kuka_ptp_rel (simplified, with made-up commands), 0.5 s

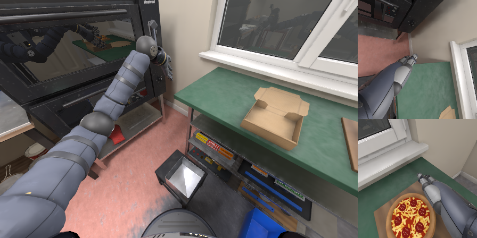R joints 10 77 34 39 61 -63 47, 379 -891 83, 68 17 -72, 0 -97 -23, 30, tips 55 104 75, 27 143 97, 4 153 102, -18 145 97, -39 121 88. L joints 72 9 -38 71 47 -74 119, 733 -20 205, 32 -90 -29, -64 -43 64, 29, tips 56 -104 74, 27 -144 96, 4 -153 102, -18 -145 98, -39 -120 89. Torso joints 581. Base. Head 0 46. Camera 131 -1 444, 70 0 -72, 0 -100 0

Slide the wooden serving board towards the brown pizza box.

R: PTP_REL {A1 7.58, A2 0.83, A3 -9.12, A4 -5.39, A5 2.85, A6 2.53, A7 -3.04}
R: GRIP(29.3)
L: PTP_REL {A1 0.27, A2 -0.98, A3 0.05, A4 -1.99, A5 0.44, A6 0.82, A7 -1.01}
L: GRIP(29.4)
